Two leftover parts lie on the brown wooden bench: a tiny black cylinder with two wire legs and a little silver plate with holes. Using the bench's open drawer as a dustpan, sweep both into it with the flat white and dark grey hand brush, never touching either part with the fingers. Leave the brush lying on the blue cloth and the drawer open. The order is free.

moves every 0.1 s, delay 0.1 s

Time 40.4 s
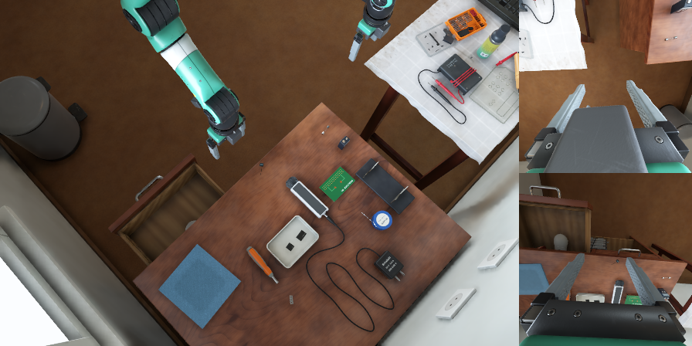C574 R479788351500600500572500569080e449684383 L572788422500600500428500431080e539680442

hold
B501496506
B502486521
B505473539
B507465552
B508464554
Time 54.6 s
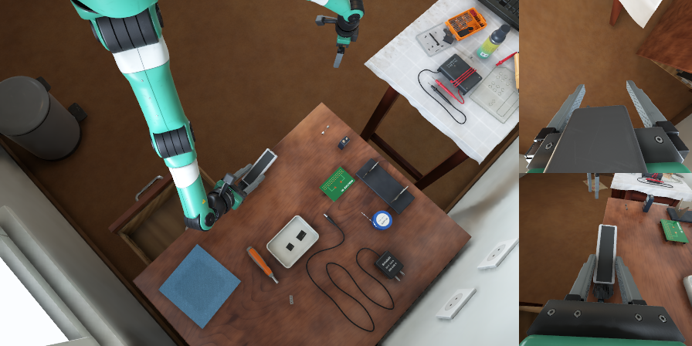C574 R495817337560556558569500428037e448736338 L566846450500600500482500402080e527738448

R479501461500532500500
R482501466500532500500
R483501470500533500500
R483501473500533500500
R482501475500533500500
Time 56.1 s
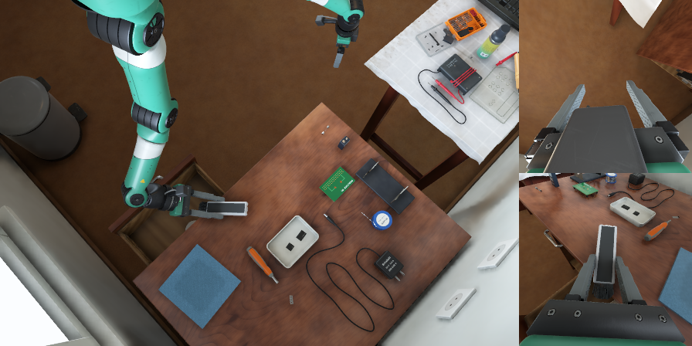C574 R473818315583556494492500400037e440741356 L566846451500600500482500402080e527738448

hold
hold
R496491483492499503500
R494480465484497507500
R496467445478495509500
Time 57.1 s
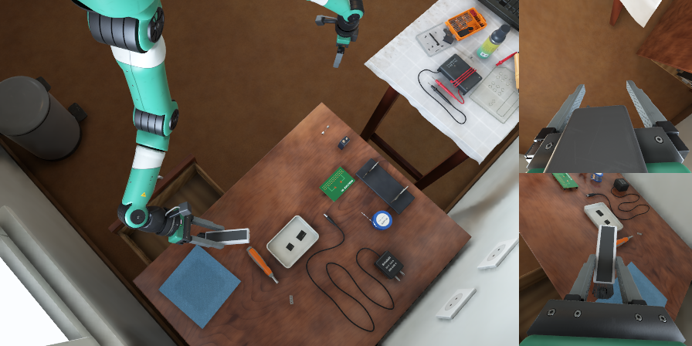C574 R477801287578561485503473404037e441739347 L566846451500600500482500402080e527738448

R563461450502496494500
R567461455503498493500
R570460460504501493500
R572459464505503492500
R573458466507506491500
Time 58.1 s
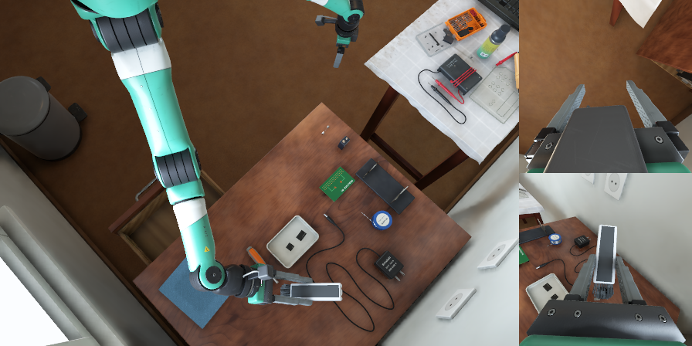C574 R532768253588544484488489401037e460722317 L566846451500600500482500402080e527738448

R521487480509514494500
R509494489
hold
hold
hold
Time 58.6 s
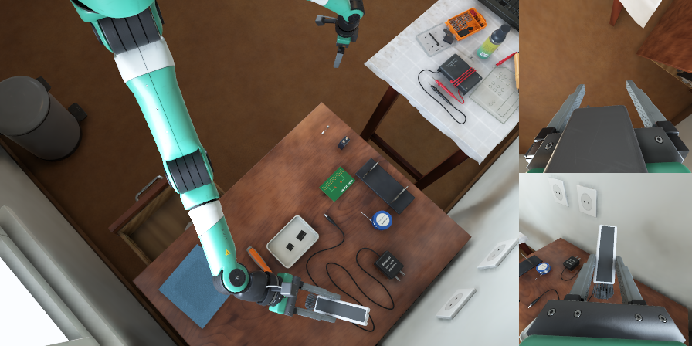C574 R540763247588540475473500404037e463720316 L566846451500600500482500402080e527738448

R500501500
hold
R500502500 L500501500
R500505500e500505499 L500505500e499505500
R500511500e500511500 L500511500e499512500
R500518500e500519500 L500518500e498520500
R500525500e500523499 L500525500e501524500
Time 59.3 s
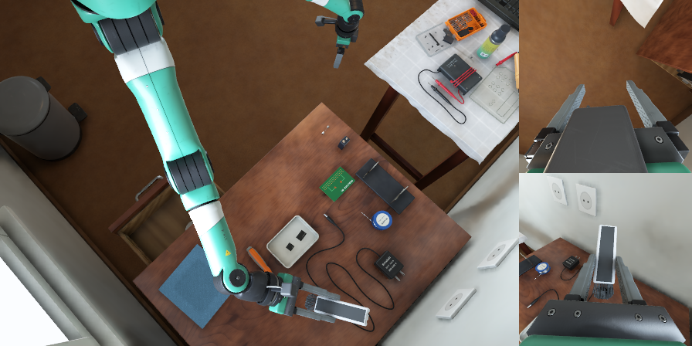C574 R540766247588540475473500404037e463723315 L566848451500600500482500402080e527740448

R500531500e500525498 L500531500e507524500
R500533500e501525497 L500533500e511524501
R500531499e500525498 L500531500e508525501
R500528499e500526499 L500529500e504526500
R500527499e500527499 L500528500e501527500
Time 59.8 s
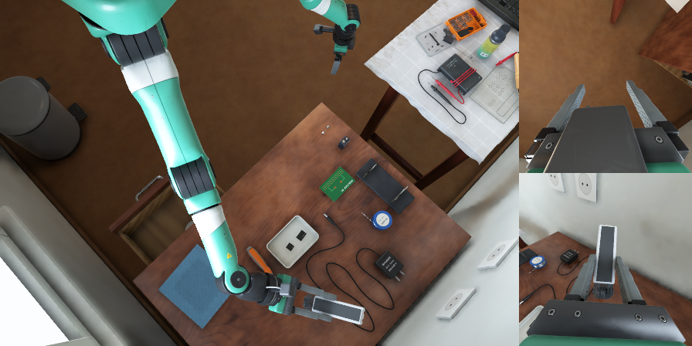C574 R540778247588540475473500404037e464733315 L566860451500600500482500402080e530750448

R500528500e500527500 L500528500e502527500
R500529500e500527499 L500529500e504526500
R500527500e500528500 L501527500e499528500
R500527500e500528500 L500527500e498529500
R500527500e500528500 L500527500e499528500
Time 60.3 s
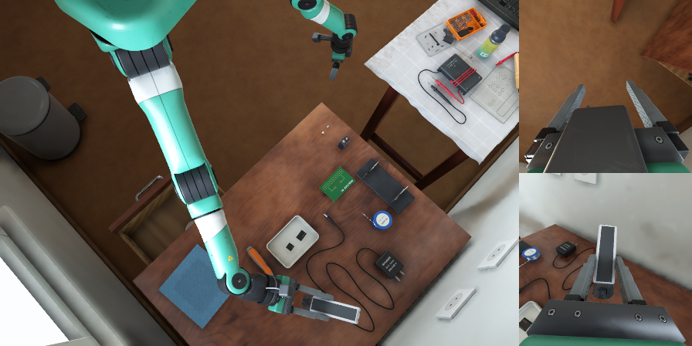C574 R540789247588540475473500404037e464744315 L566871451500600500482500402080e530762448

R500528500e500527500 L499528500e501527500
R500527500e500527500 L500528500e501527500
R500526500e500528500 L501527500e498528500
R500526500e499528500 L500527500e498529500
R500528500e500528500 L500527500e499528500
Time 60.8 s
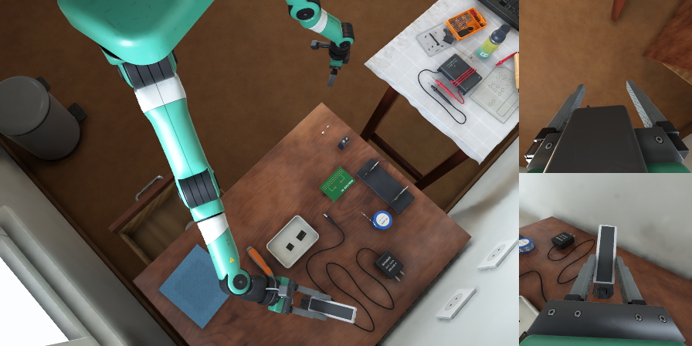C574 R540801247588540475473500404037e464755315 L566883451500600500482500402080e530773448

R500528500e500527500 L500528500e501527500
R500527500e500528500 L500527500e499528500
R500523500e499529502 L500524500e492530499
R500518500e498529503 L500518500e486530499
R500511500e499520503 L500512500e488521499
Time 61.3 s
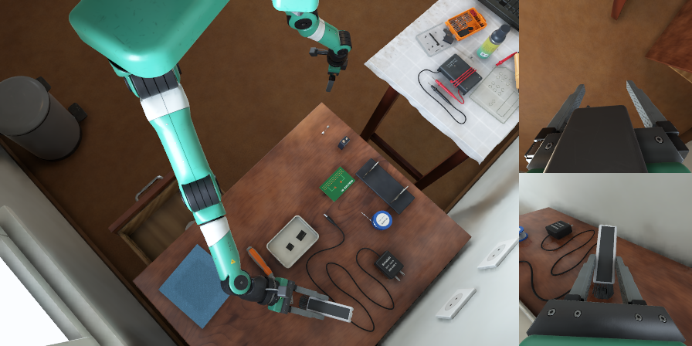C574 R540811247588540475473500404037e464767315 L566893451500600500482500402080e528785448

hold
R500502500
hold
L500500500
hold
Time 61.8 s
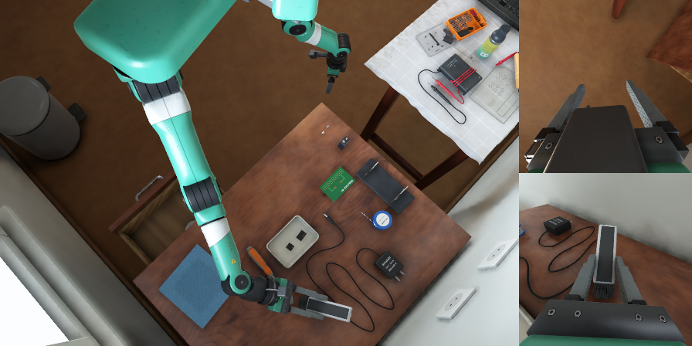C574 R540813247588540475473500404037e463770316 L566895451500600500482500402080e527787448

hold
R500504500
R498508500
R491508502
R482505505
R472503508
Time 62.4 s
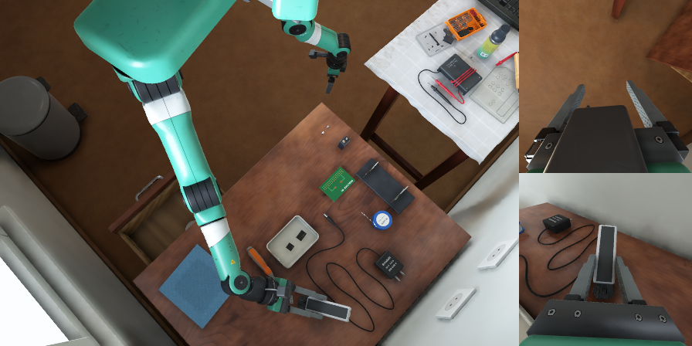C574 R539815247588540475473500404037e462770316 L566895450500600500482500402080e526787448

R465503510500502499500
R462504506500511499500
R461503502500521500500
R457503503500529500500
R452502509500532499500
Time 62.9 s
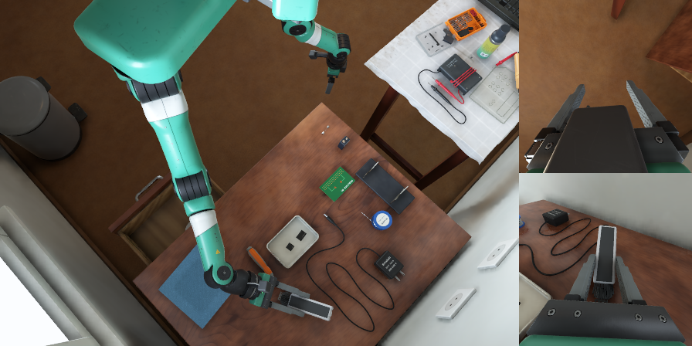C574 R525816248584541464460500408037e454782331 L566895450500600500482500402080e526787448

R448501517499529499500
R447500525499525499500
R449500532499519499500
R451500536500514499500
R454501539500509500500
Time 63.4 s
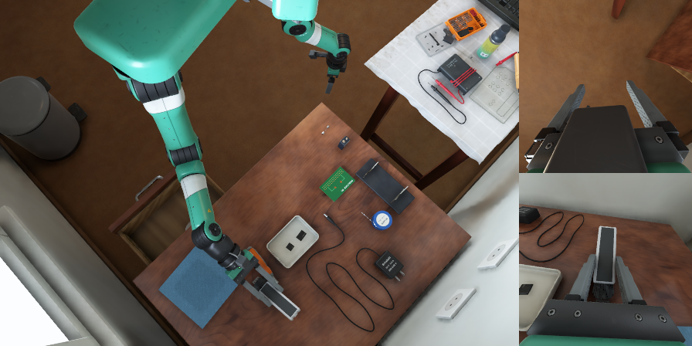C574 R504816257566540436430500428037e447791357 L566895451500600500482500402080e526787448

R456501541500506500500
R458501543
R459501545
R460501546500500500500
R461502546500498500500
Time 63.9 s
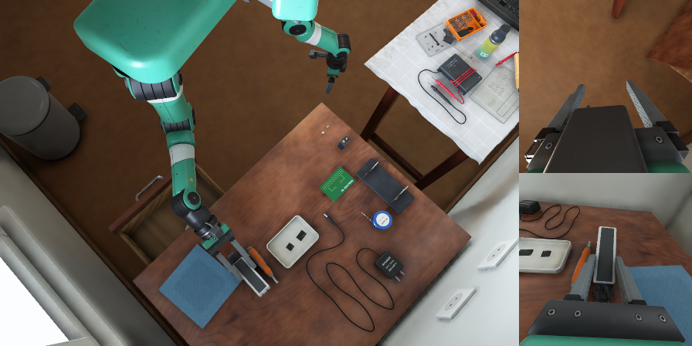C574 R487816273561540432425500433037e444790378 L566895451500600500482500402080e526787448

R461502547500495500500
R462502547500493500500
R464501546500491500500
R466500543500490500500
R469500537500492499500
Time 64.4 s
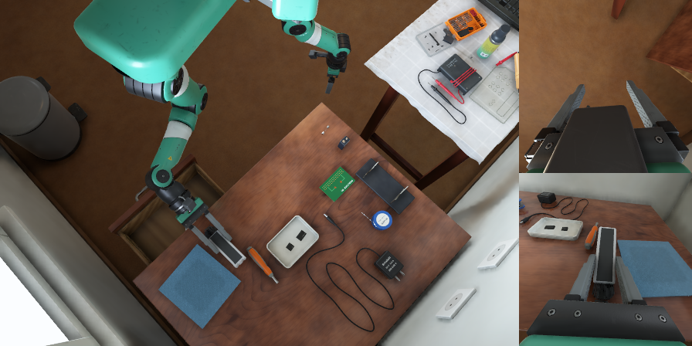C574 R471816292566541436430500428037e456787386 L566895451500600500482500402080e526787448

R472500530
R481500519
R490500510500499500500
hold
hold
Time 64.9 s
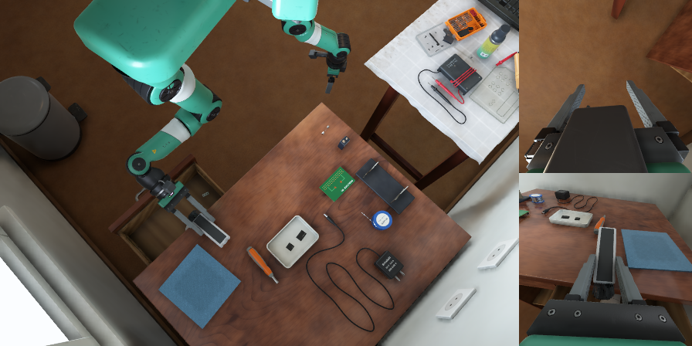C574 R462816301569540440434500424037e461788381 L566895451500600500482500402080e526787448

hold
R498495494499500502500
R495489486499501504500
R491482471500502506500
R488479457502504507500
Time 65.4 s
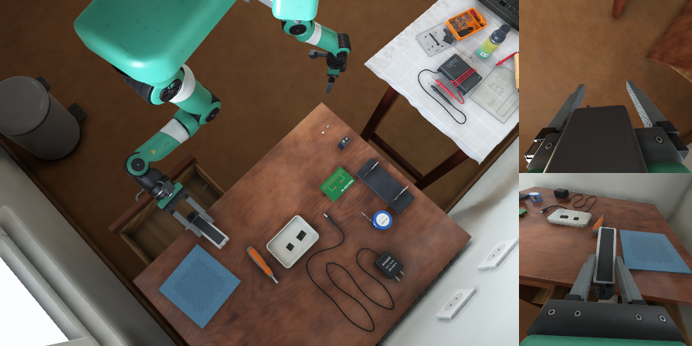C574 R461814298568542440434498425037e458788380 L566895451500600500482500402080e526787448

R489484442507508507500
R492491432510512507500
R494498425511517508500
R495503427511520509500
R497515444510519509500
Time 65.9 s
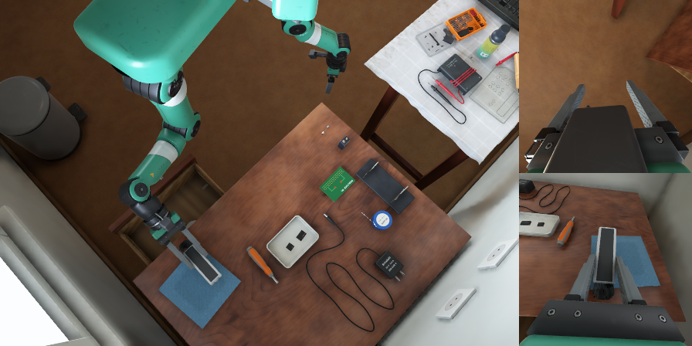C574 R457811272552557437423499436037e444791365 L566895451500600500482500402080e526787448

R498527465510515507500
R499531485508509504500
R499527496505505502500
hold
R500508501
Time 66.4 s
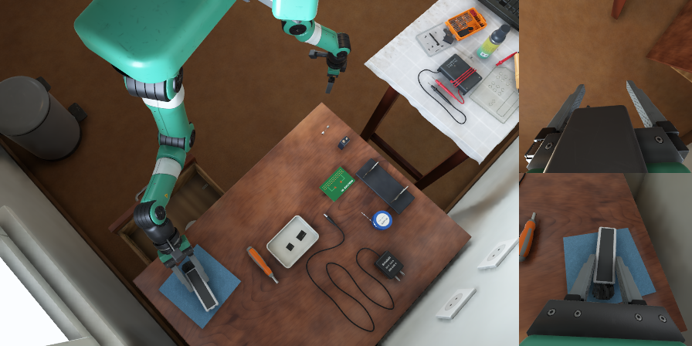C574 R457820263540566436415500447037e443791360 L566895451500600500482500402080e526787448

hold
hold
R500501500501500500500
hold
hold
hold
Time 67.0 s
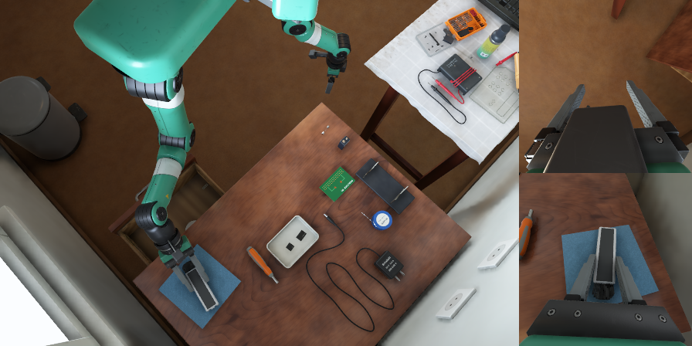C574 R457821263539567437415500447037e443791360 L566895451500600500482500402080e526787448

R500500500500500500521
hold
hold
hold
hold
hold
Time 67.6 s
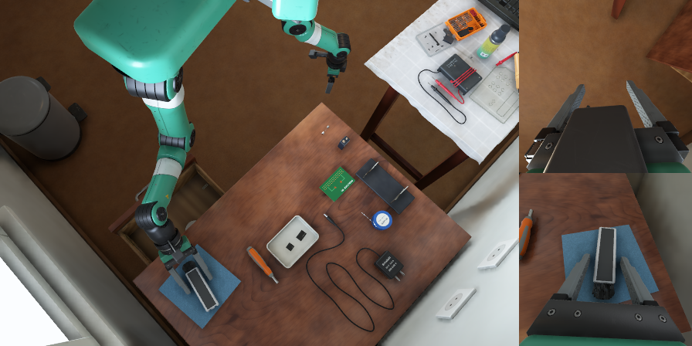C574 R457821263539567437415500447058e443791360 L566895451500600500482500402080e526787448

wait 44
R498495502
R495484505
R486475512500499500522
R475469520500498501500
R463472528501497501500
R454480534502496501500
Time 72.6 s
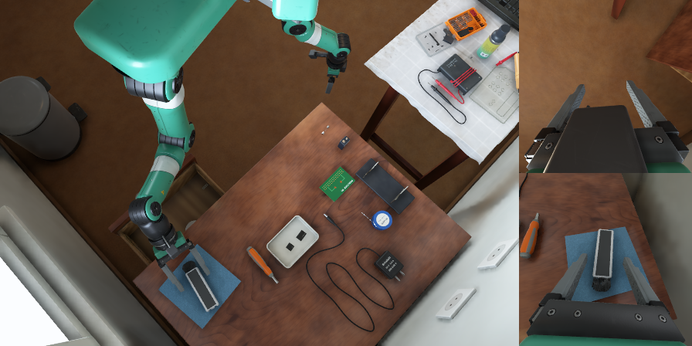C574 R452813267540567437415500447080e443791360 L566895451500600500482500402080e526787448

R449489536502496501500
R447496537502495502500
R450500534502495502500
R455503530502495502500
R467503521502496501500
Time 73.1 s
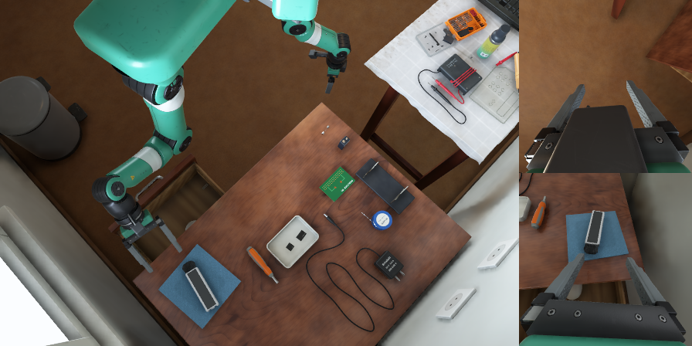C574 R432809281542569441419500442080e439791359 L566895451500600500482500402080e527787448

R480502512
hold
hold
hold
hold
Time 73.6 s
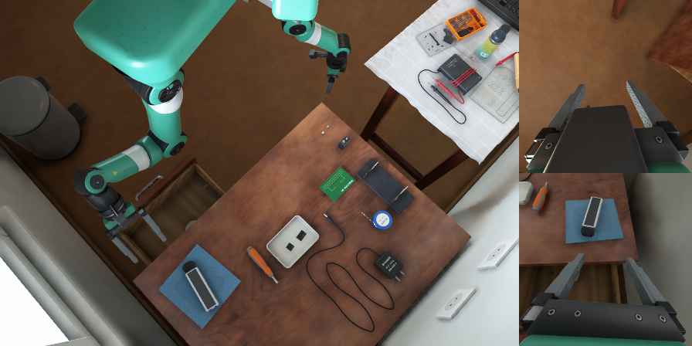C574 R425810285543570443421500439080e437790358 L566895451500600500482500402080e526787448

hold
hold
hold
hold
hold
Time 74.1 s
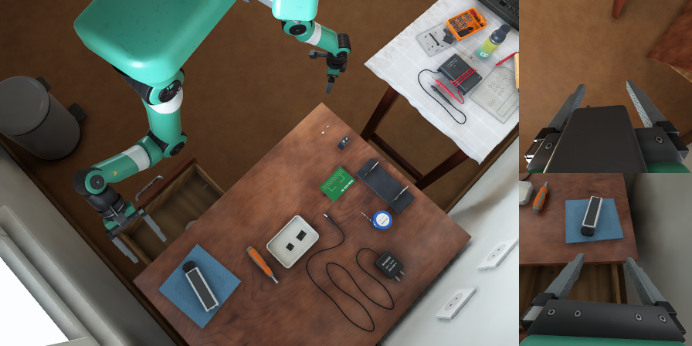C574 R425810285543570443420500439080e437790358 L566895451500600500482500402080e526787448

hold
hold
hold
hold
hold
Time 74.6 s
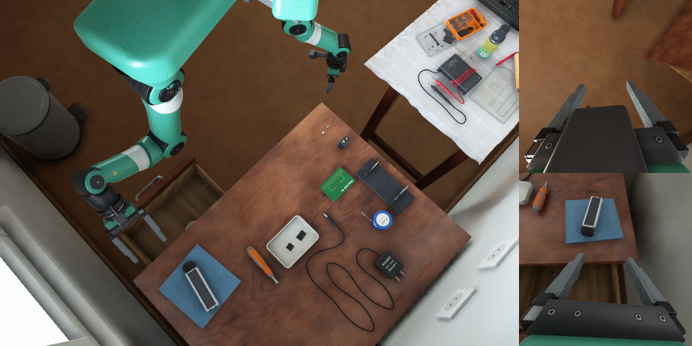C574 R425810285543570443420500439080e437790358 L566895451500600500482500402080e526787448

done
